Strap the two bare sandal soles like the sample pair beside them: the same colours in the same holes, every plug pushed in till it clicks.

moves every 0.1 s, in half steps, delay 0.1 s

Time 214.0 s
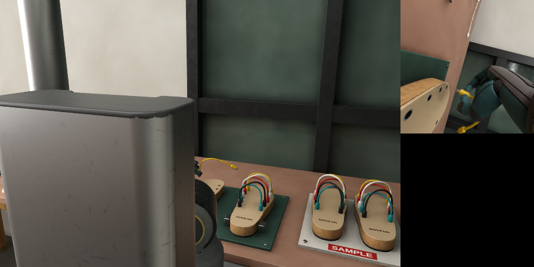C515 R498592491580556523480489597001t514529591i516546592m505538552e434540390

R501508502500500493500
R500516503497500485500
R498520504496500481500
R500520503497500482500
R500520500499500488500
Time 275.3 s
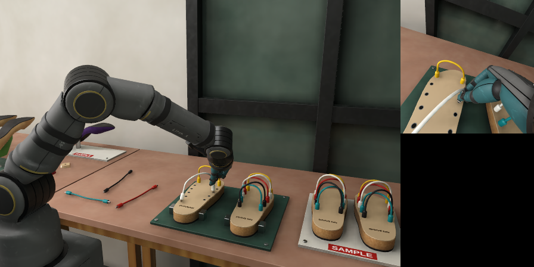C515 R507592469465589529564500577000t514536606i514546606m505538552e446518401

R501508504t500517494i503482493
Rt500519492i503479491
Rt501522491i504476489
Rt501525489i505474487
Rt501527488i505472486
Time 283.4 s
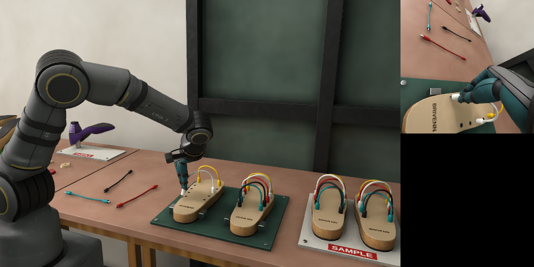C515 R486589460507600502464501593000t512534606i514544606m505537559e434510399

R513498568501554474500t503515495i501488495m500500497
R514500567500556473500t505516495i502487494
R514502567500556473500t506517494i501486494
R513502565500554473500t506518493i501486493
R512502561501548474500t508519493i503485493
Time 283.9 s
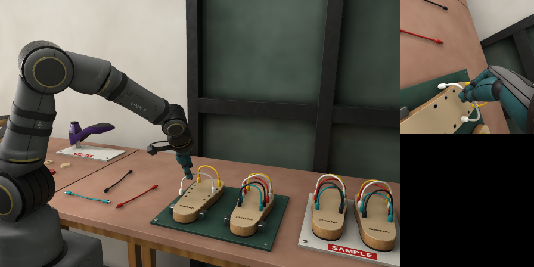C515 R489589474526597494505504600000t507538604i515538604m505538556e424506407

R512502553501542477500t508520492i503485492
R510504544503532483500t508521492i503484492
R507506530503520488500t508522491i503484491
R506508515t508522491i503483491m500499498
R504506505500504497500t508523490i503482490m500499498
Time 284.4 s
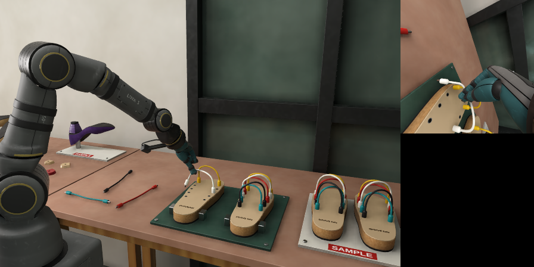C515 R492590484537592486535500594000t507540604i515537603m505538556e421506418

Rt509524489i504482489
Rt509524489i504482489m500499498
Rt509523489m500500498
Ri503485490
hold
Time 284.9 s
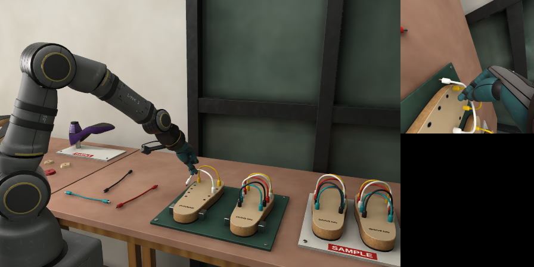C515 R492590485538592486536500593000t507544603i516532601m505539555e421506418

hold
R502500499i503486491
hold
R502500499
hold
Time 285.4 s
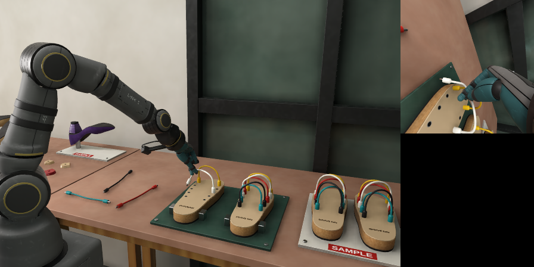C515 R492590485538592486536500593000t507544603i516532601m505540555e421506418

hold
hold
hold
hold
hold
hold
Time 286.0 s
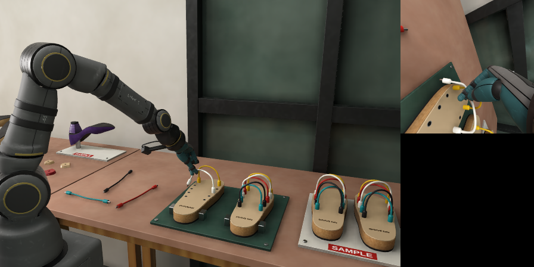C515 R492590484538592486536500593000t507544603i516532601m505540555e421506418

hold
hold
hold
hold
hold
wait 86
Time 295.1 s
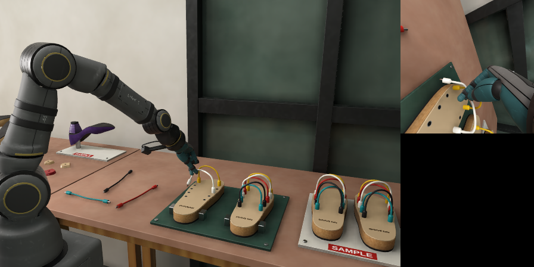C515 R492590484538592486536500593000t507544602i516530600m505540555e421506418

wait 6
R494494499
R489488498i503487492m501499499
R481482501500500503500t508512495i501495497m501498501
R479480505500500510500t506495501i498510503m500499502
R483484510500498517500t506482502i497520504m500498504
R488488514503496525500t506481502i497520504m500499504
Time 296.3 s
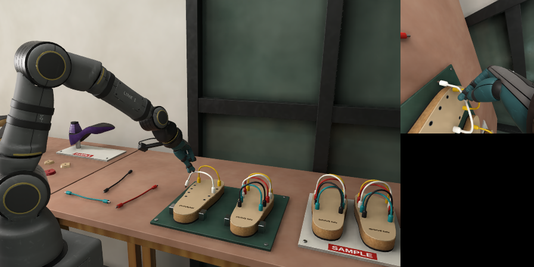C515 R490588485536592486536500593000t507544602i516533602m505539556e419505417

R490494517504494529500t506482503m500499503
R490494520504494532500m500499503
R491496522504494532500m500500501e539512496
R493496520503494530500m500500501
R497504517504496529500i500501500m500500501
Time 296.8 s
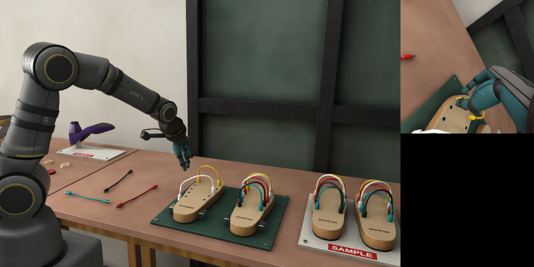C515 R486586489514598489531506595007t513526605i513552605m505538561e426507416

R501510514503496528500m500499502
R507518512503496525500m500499501
R510522510502496523500
R510520507501496519500
R506516505502498513500
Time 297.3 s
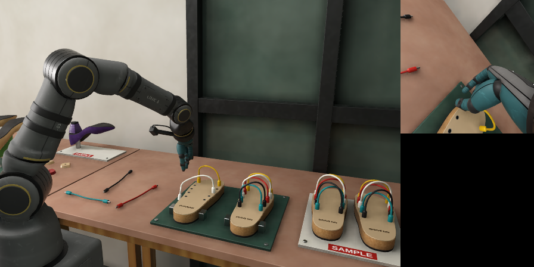C515 R486589492495599491526510596007t513525605i513553605m505537562e435512417

hold
R501504502
hold
hold
R493502490496494498500
R485504479494486495500
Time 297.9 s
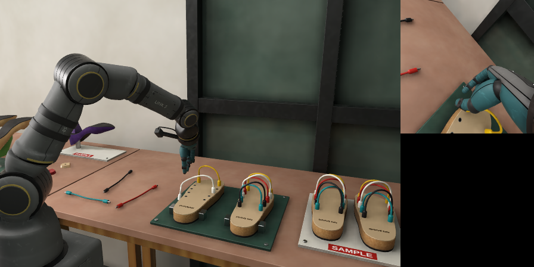C515 R486591492491599492525511596007t513525605i513553605m505537562e437513417

R471508464487476489500
R462510451484470485500
R458514444481466481500
R462514441483468483500
R474518445484472485500
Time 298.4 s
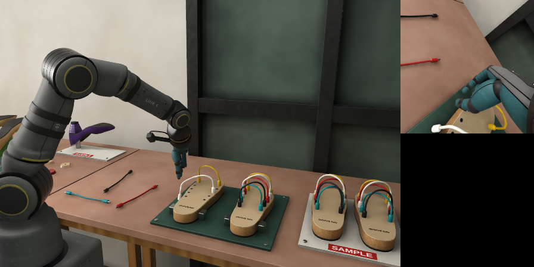C515 R480593483504598481508519598007t513525605i513553605m505537562e429508414

R485520449488476487500
R493520460491482492500
R497514470494488495500
R500508483
hold
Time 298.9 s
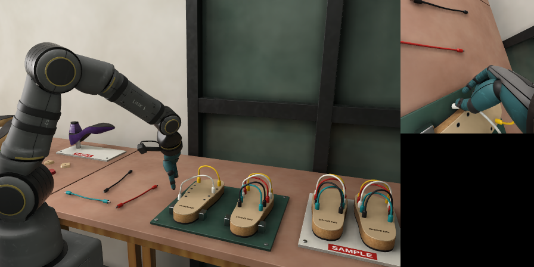C515 R477596473515596475495526597007t513525605i513553605m505537562e426507412

hold
hold
R507508500499498496500
R513514498500496493500
R518516497500496493500
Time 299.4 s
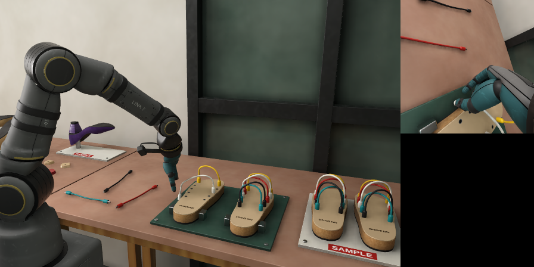C515 R479598472517595475494527596007t513525605i513553605m505537562e426507412

R518514497501498494500t500504500i500497500
R519510499t500506500i500495500
R517506500
Rt500505500i501495500
Rt500505500i501495500
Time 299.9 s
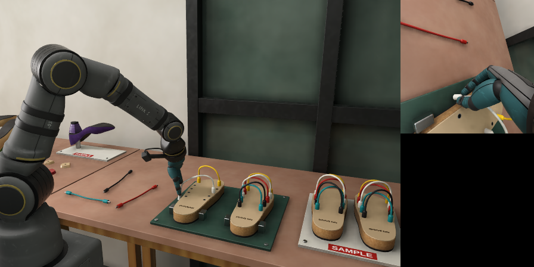C515 R482600472520595475494526596000t513531605i513548606m505537562e429508412

R503500500499500498500t500505500i501495500
Rt500506500i501494499
R500500500t500507499i501494498
Rt500502499i501493498
Rt500503499i500496499
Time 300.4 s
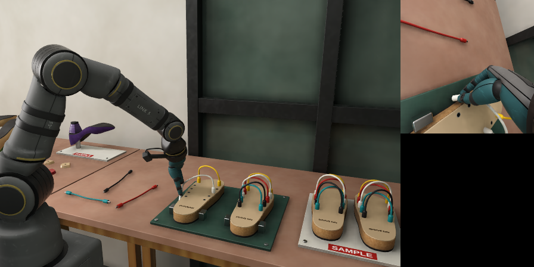C515 R482600472521595475494527596000t513534606i514545606m505537562e429508412

Rt501511496i501491497
R501488502502504499500m500500498
R501476502505508496500
R506460505508514491500m500500497
R510454507512520489500m500500497
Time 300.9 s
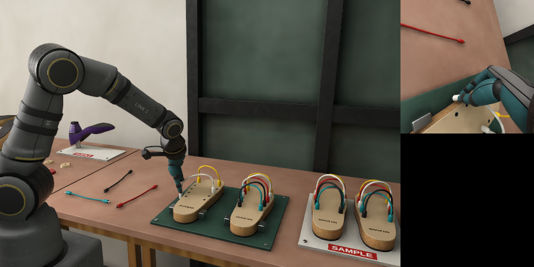C515 R483597472522595476498524597000t513534605i514544606m505537560e426506412

R514456512513522488500
R514466512512518489500m500500498
R510480510507512492500m500500498
hold
hold
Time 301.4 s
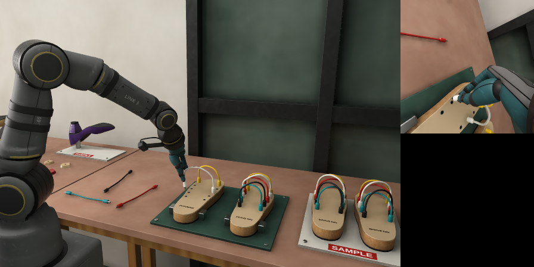C515 R485590474526595480512517598000t513534605i514544606m505537556e420505412

hold
R508500507504500502500
R513498515510502503500
R523498525518504507500
R528496534522506509500
R530498537524506509500
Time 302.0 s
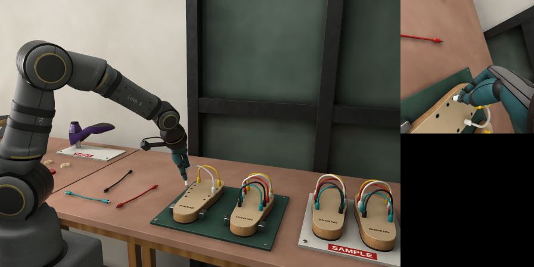C515 R487590476524596485512513598000t513534605i514544606m505537556e423505412

R529502536523504508500
R525502527518504507500
R517502520514502505500
Rt500511497i501491497
R504500505i501492497
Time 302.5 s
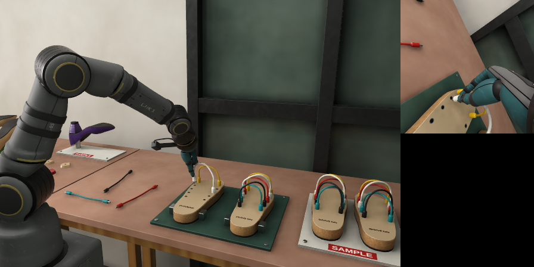C515 R492590484517599498516499599000t513534605i514544606m505537556e431509411

R501500502
hold
Rt502513497i501491497m500500499
Rt504515496i502491497
Rt504517495i502490496
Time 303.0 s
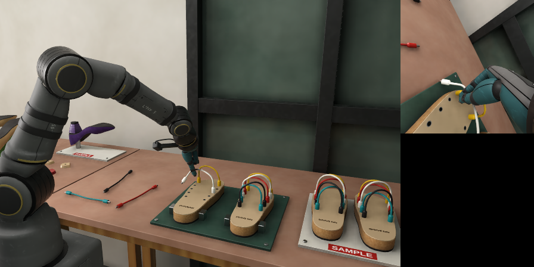C515 R492590484517599500516497599000t509535606i514540605m505537556e432509411

Rt505519494i502488495m500500499
R500500503i500486494
Rt505519493i500486493
Rt505519493i501485493m500499500
R500500500t506520492i502485492
